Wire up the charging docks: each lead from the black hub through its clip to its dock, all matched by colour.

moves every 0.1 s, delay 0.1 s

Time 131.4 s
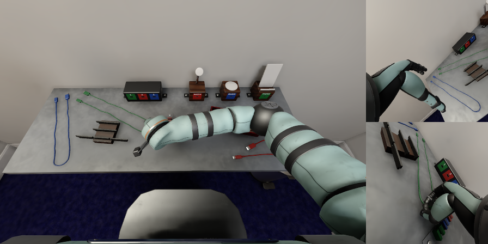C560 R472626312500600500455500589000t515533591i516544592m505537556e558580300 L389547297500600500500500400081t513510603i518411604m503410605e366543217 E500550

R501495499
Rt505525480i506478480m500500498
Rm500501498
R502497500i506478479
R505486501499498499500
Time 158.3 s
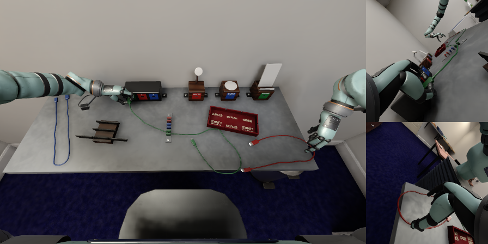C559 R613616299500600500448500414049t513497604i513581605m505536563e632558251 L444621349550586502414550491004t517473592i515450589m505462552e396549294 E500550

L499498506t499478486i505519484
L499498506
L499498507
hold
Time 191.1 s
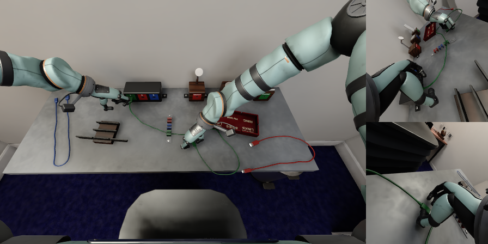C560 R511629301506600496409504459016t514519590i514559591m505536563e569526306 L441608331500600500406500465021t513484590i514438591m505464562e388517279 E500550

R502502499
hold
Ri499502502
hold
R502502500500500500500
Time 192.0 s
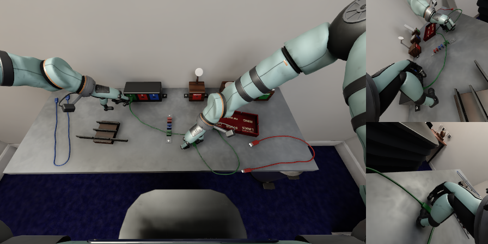C559 R511630301504600496409502459015t514520591i514559591m505536563e571526306 L441608331500600500406500465021t513484590i514438591m505464562e388517279 E500550

hold
Rt501503500i500499502
Rt501505500i501496501
hold
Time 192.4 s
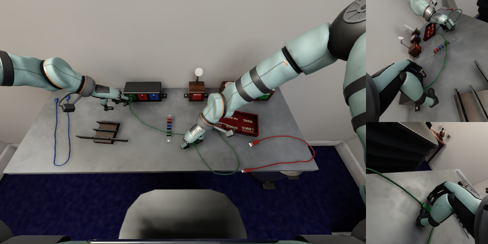C559 R511630301504600495409502460013t514522591i514558591m505536563e571527306 L441608331500600500406500465021t513484590i514438591m505464562e388517279 E500550

Ri500496501
Ri500496501
R502502499t500502500i500496501
Rt500502500i500496501
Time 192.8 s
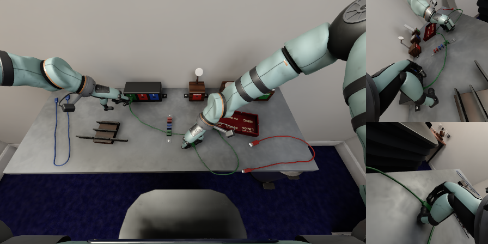C559 R511630301504600495408502460007t515525590i515553591m505536563e571527306 L441608331500600500406500465021t513484590i514438591m505464562e388517279 E500550

Rt500503500i500496501
Ri500496501
Rt500503500i500496501
Rt500499500i500501501
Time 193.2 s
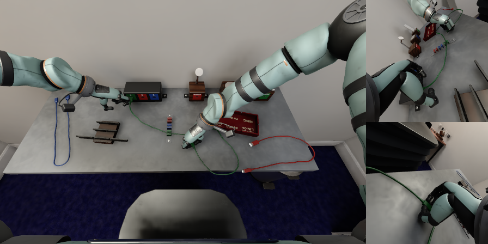C559 R511630301504600495408502460003t515527590i515550591m505536563e571527306 L441608331500600500406500465021t513484590i514438591m505464562e389517279 E500550

Rt501507497i502493497m500500499
Rt502516491i503485491m500500497
Rt503522486i504480486
R502501499m500500497
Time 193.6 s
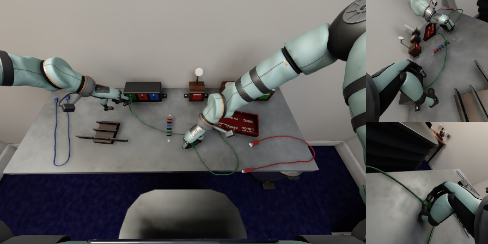C559 R511630301504600495408502460002t515528589i516550590m505536560e571527306 L441608331500600500406500465021t513484590i514438591m505464562e389517279 E500550

R502497499t503522486i504479486m500500497
R501493499t503520488
R500487499t503519489i505478484m500500497
R500484499
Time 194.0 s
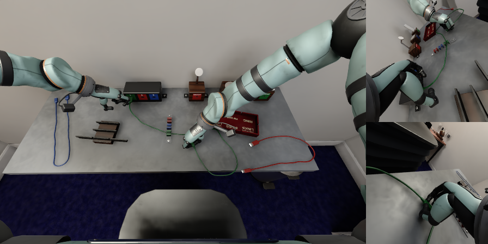C560 R511627301504600496408502460000t515531588i515549592m505536557e571524305 L441608331500600500406500465021t513484590i514438591m505464562e388517278 E500550

R501488499
Ri505479482m500500498
hold
hold
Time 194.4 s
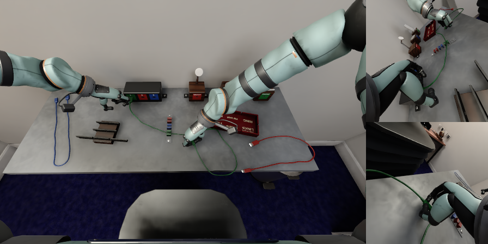C560 R511625301504600496409502460000t516531588i515549592m505536555e571522304 L441608331500600500406500465021t513484590i514438591m505464562e388517279 E500550

R503489503501499501500t502519489m500501498
R506478507502499502500
R509469510503500503500
R511462514503501503500
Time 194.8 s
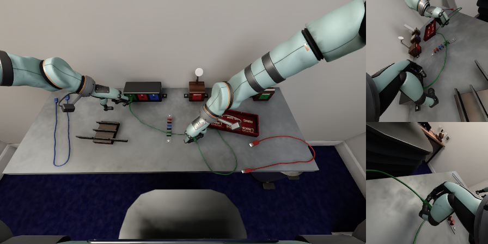C560 R513617304502600499409501459000t515531588i515549592m505537553e576516301 L441608331500600500406500465021t513484590i514438591m505464562e388517278 E500550

R513459519502504502500
R514460522501507501500
R515461524501509501500
R516462526501511500500
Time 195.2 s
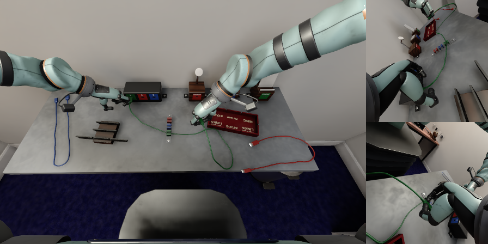C560 R519599314499600501405500468000t515531588i515549592m505537553e584505293 L441608331500600500406500465021t513484590i514438591m505464562e388517279 E500550

R515465525500512500500
R513468522500511500500e510490488
R510474518500509500500t502518490i505478481e511497492
R508481513500506500500e509500495
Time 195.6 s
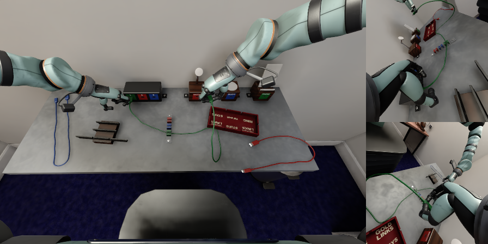C560 R524586324499600501401499484000t515531588i515549592m505537553e589499287 L441608331500600500406500465021t513484590i514438591m505464562e388517279 E500550

R505489506500503500500e503501499
Re501502501
hold
hold
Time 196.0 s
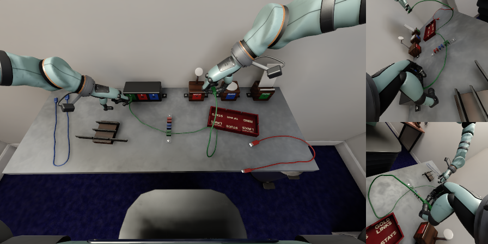C560 R525583326499600501401499486000t515531588i516549592m505537553e590499286 L441608331500600500406500465021t513484590i514438591m505464562e388517278 E500550

hold
hold
B500495500
B500483500
R503499499500500500500 B500468500
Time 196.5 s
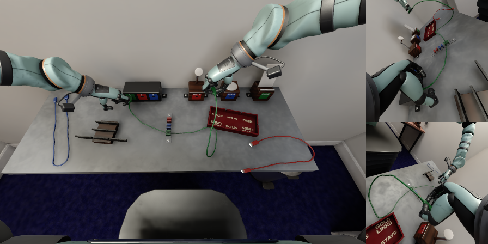C560 R526583326500600501401500486000t515531588i516549592m505537553e593499286 L442608331501600500406500465021t513484590i514438591m505464562e391516279 E500550

B501458501
B501457501
Rt502518491i505478480 B500465500
B500480500
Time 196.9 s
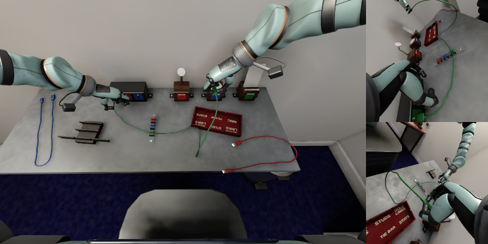C560 R525584326498600501401499486000t515531588i516549592m505537553e587499286 L440607331499600500406499465021t513484590i514438591m505464562e385516278 E500550

hold
hold
hold
hold
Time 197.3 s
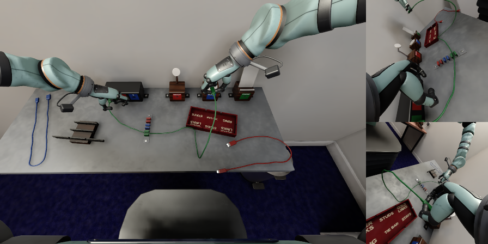C560 R525583326500600501401500486000t515530589i516548592m505537553e591499286 L441608331500600500406500465021t513484590i514438591m505464562e390517278 E500550

hold
hold
hold
hold
